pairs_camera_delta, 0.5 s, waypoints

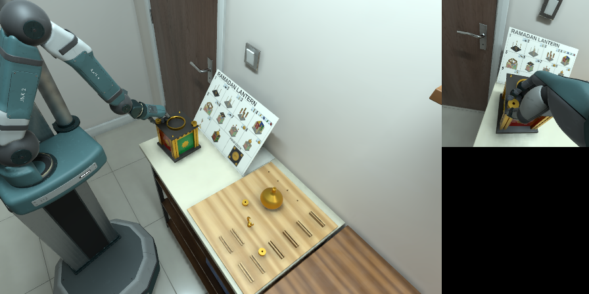R -272 -118 1161, -14 33 93, 96 -20 21, 15, tips 10 30 124, 25 56 126, 7 65 125. Base. Camera 943, 3 -68 -73

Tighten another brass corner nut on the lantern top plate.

position x=+1 y=+3 z=+0 rotation rx=-0.1 ry=+0.0 rz=+0.5 grip=+26 thumb thumb_x=+4 thumb_y=-8 thumb_z=+0 index index_x=+0 index_y=+21 index_z=-3 middle middle_x=-1 middle_y=+15 middle_z=+0 | base forward=+0 left=+0 turn_left=+0.0
